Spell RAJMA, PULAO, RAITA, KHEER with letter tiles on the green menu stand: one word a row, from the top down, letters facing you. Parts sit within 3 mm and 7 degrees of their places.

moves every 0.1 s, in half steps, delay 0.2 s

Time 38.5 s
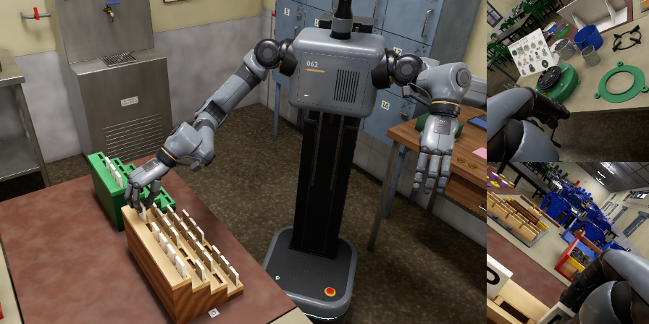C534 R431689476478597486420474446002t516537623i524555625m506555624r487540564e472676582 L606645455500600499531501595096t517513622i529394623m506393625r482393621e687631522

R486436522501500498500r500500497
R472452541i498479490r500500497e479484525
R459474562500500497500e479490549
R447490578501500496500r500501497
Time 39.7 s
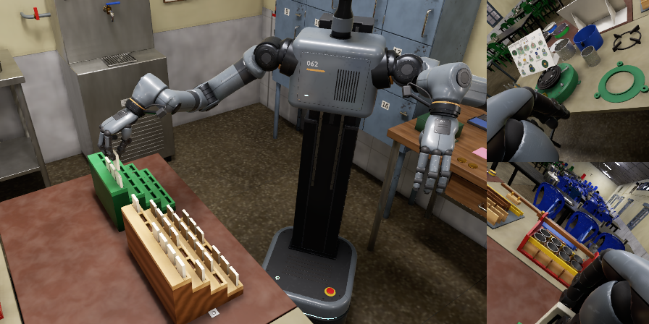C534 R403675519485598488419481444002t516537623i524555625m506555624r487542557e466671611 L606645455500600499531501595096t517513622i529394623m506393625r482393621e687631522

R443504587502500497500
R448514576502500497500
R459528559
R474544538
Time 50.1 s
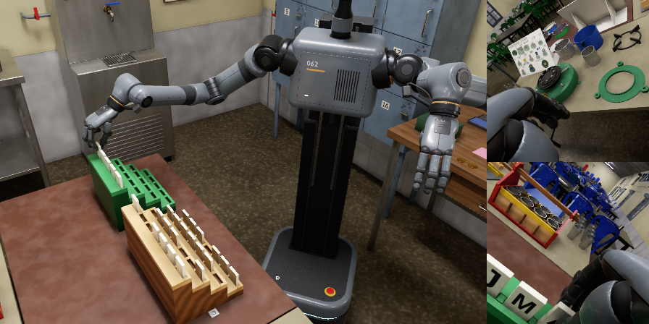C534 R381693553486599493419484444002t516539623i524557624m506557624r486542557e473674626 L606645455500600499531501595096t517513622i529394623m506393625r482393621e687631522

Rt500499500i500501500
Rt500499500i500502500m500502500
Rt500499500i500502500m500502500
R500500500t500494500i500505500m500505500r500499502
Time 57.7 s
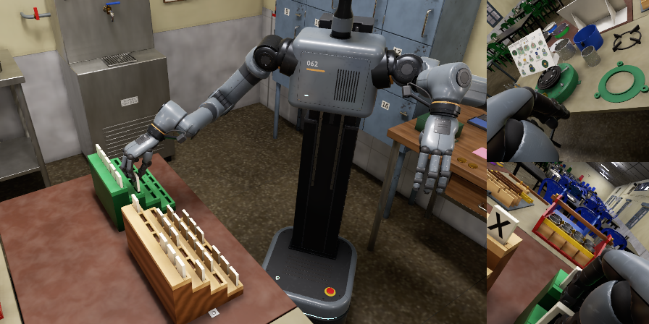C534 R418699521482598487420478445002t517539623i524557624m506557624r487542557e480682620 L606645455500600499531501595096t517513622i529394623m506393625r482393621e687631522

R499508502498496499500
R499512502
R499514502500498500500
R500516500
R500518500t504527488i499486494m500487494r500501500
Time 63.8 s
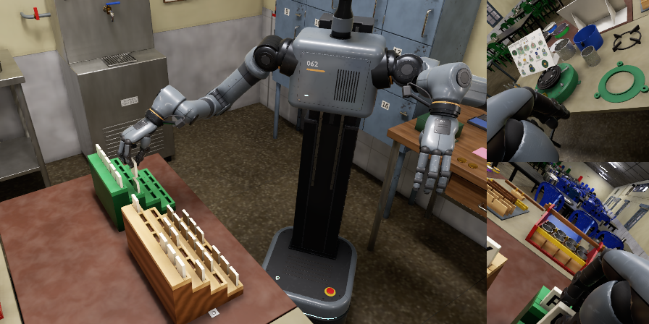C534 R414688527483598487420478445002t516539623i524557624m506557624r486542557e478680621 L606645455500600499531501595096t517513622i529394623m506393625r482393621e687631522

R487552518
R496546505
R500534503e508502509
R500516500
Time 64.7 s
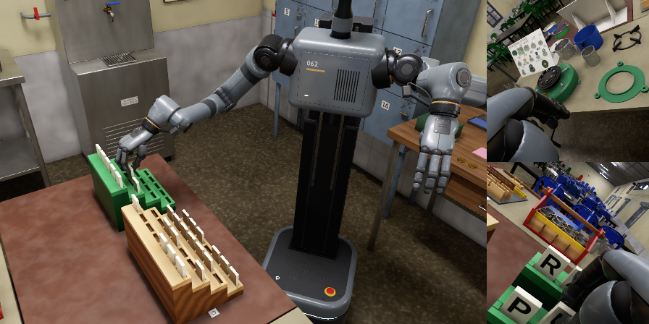C534 R411699531482598487420478445002t516539623i524557624m506557624r486542557e482682626 L606645455500600499531501595096t517513622i529394623m506393625r482393621e687631522

R500514500
R500514500500500500500
R500516500
R500518500t504526488i499485494m500488494
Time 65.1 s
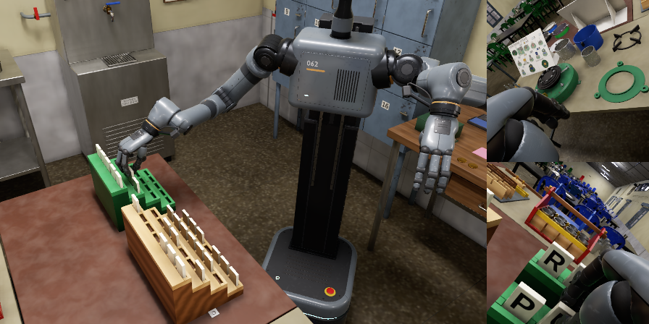C534 R411701531482598487420478444002t516539623i524557624m506557624r486542557e483682626 L606645455500600499531501595096t517513622i529394623m506393625r482393621e687631522

R500514500t501509497i500495498m500496498
Rt500499500i500501500m500501500
Rt500499500i500501500
Rt500499500i500502500m500502500
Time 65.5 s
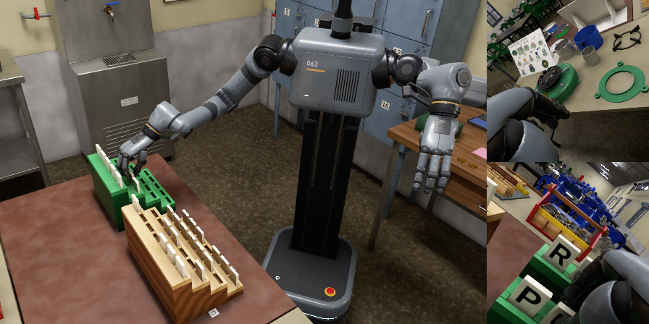C534 R411704531482598487420478444005t516536623i525558624m506558624r486542557e484683626 L606645455500600499531501595096t517513622i529394623m506393625r482393621e687631522

Rt500499500i500502500m500502500
Rt500495500i500505500m500505500r500499501
Rt500494500m500505500r500499505
R500500500m500503500r500498506
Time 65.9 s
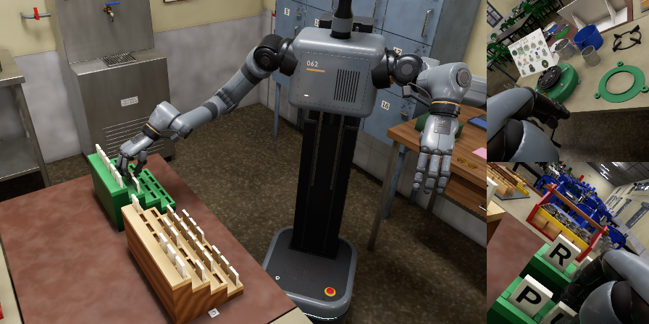C534 R411704531482598487420478444010t516535623i525561624m506561624r487542557e484683626 L606645455500600499531501595096t517513622i529394623m506393625r482393621e687631522

Rm500500501r500499506
Rr500499505
R500498500
R500494500r500500502
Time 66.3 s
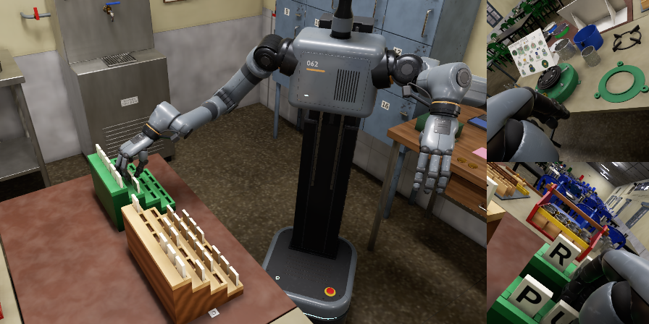C534 R411704531482598487420478444017t516530623i525564625m506563625r487540565e484683626 L606645455500600499531501595096t517513622i529394623m506393625r482393621e687631522

R500478500
R501464498
R508464493
R516470482
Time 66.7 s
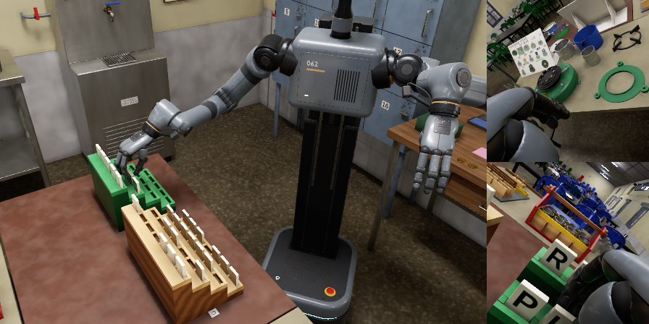C534 R411700531482598487420478444017t516530623i525564625m506563625r487540566e482682626 L606645455500600499531501595096t517513622i529394623m506393625r482393621e687631522

R533484462
R550498443
R564506428499500502500
R568508421
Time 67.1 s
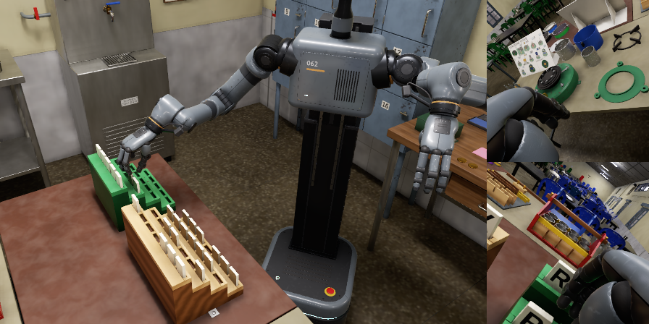C534 R418696523482598487420478444017t516530623i525564625m506563625r487540566e481683620 L606645455500600499531501595096t517513622i529394623m506393625r482393621e687631522

R571508418e501514441
R572508419500502500500e502512437
R572510419500502503500
R571508418
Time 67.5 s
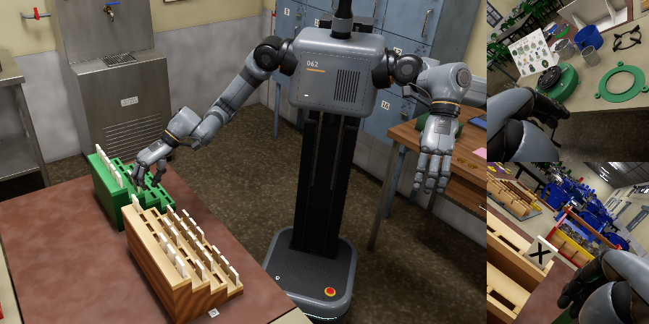C534 R433698505481597487420477445017t516530623i525564625m506563625r487540566e482687607 L606645455500600499531501595096t517513622i529394623m506393625r482393621e687631522

R572508416
R572508419
R572510419499500502500
R572508419
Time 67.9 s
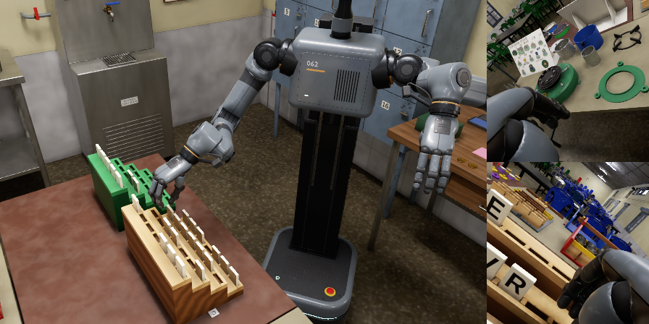C534 R451700485479597487420476446017t516530623i525564625m506563625r487540566e486689591 L606645455500600499531501595096t517513622i529394623m506393625r482393621e687631522

R572508419e524492428
R570508422e522488429
R560510432499500502500
R548512446
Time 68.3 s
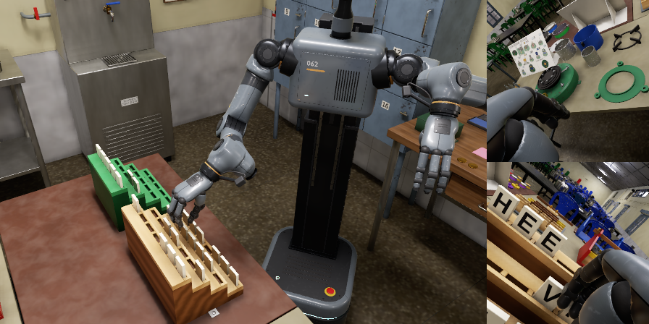C534 R464702469479597487420475446017t516530623i525564625m506563625r487540566e491687575 L606645455500600499531501595096t517513622i529394623m506393625r482393621e687631522

R531518465
R515524484
R504522495
R500514500
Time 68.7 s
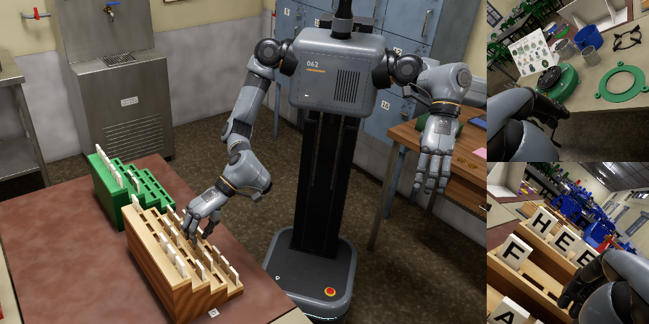C534 R472706460478597487420474446017t516530623i525564625m506563625r487540566e495686568 L606645455500600499531501595096t517513622i529394623m506393625r482393621e687631522

hold
hold
R500500500
hold
R500502500
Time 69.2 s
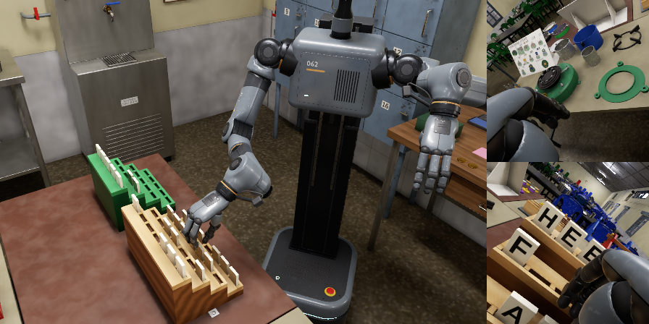C534 R472708460478597486420474446017t516530623i525564625m506563625r487540566e496687568 L606645455500600499531501595096t517513622i529394623m506393625r482393621e687631522

R500512500
R498524499t501502500i500498500m500497500
R497530500t501504500i500495500m500495500
R499528502500502500500m500494500
R500516500t500504500i500495500m500494500
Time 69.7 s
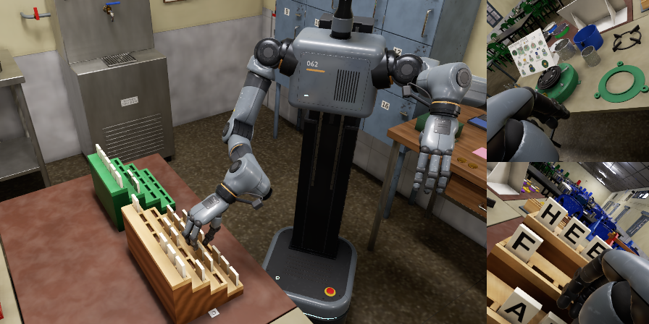C534 R471712460478597486420474446013t517532623i525562625m506560625r487540566e496687569 L606645455500600499531501595096t517513622i529394623m506393625r482393621e687631522

R500506500t500503500i500495500m500494500
Rt500499500i500495500m500494499
Ri499495500m500500499
R499492502t501508498i500497499m500496498
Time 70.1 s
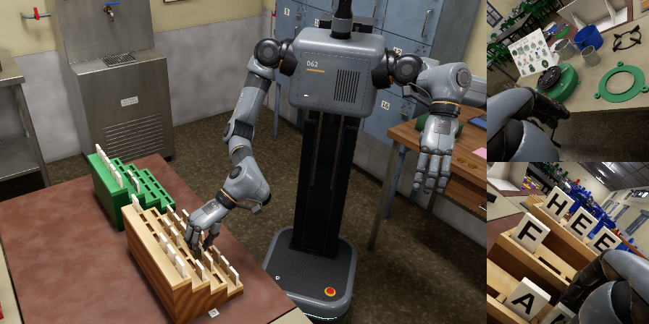C534 R471714460478597486420474447006t517534624i524557625m506555626r487540566e497687569 L606645455500600499531501595096t517513622i529394623m506393625r482393621e687631522

R499482502t502524492i499492496m500490495r500500498
R500460500t504536484i499486493m500483491r500500497
R499442502t505536481i499483491m500482489
R494434508t505535482i498481491m500481489r500500497e485490494
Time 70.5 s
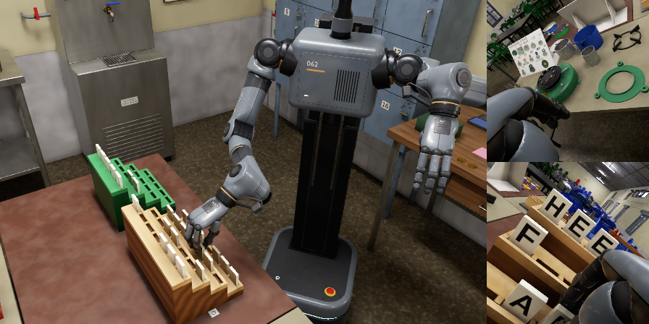C534 R471712461478597487420474446003t517535623i524555625m506554625r487540565e496687568 L606645455500600499531501595096t517513622i529394623m506393625r482393621e687631522

R484436518r500500497
R467452538
R452470559r500500497
R439480572501498498500
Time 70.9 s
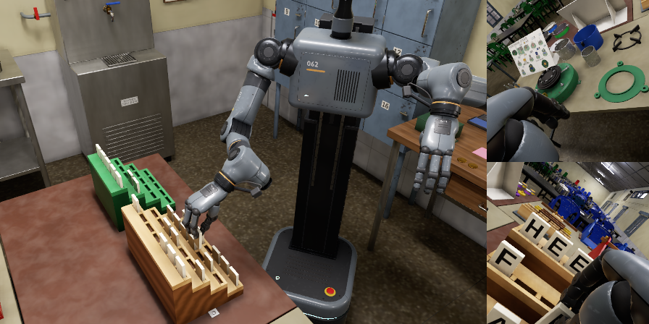C534 R469698463478597486420474446002t517537623i524555624m506554625r487540562e493686570 L606645455500600499531501595096t517513622i529394623m506393625r482393621e687631522

R432484582
R431486583r500501498e471504573
R429488582e472500574
R429486582500500497500e476498572
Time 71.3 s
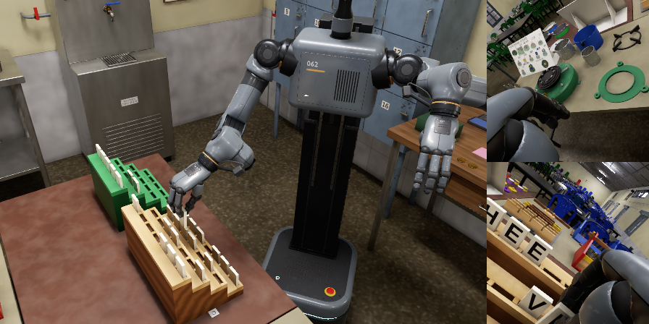C534 R454693482479597486420475446002t517537623i524555624m506554625r487541559e487688585 L606645455500600499531501595096t517513622i529394623m506393625r482393621e687631522

R431486583r500501499
R431486583
R430486585
R431486583503500500500
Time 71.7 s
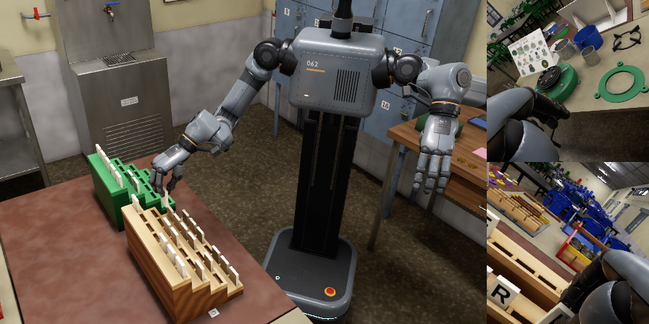C534 R441691498480597486420476445001t517537623i524555624m506554625r487542557e483688601 L606645455500600499531501595096t517513622i529394623m506393625r482393621e687631522

R429486582
R429486582501500498500
R431488583e494484558
R431488583e496482556
